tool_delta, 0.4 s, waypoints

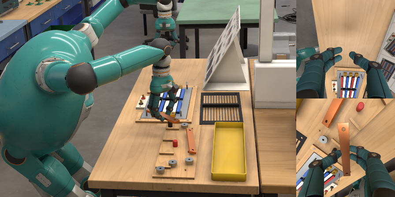R 12 704 1535, 0 100 0, -78 0 -62, 16, tips 0 -18 145, 12 16 147, -12 16 146. L 43 654 2126, -1 100 1, 99 1 -14, 17, tips 0 17 146, 12 -16 147, -12 -17 147. Base. Camera 779, -2 39 92, 100 6 0

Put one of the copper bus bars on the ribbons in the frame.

R437445496500500445485t500518493i500485495m500487495 L500500500500500500499i500500500m500500500 B500500500
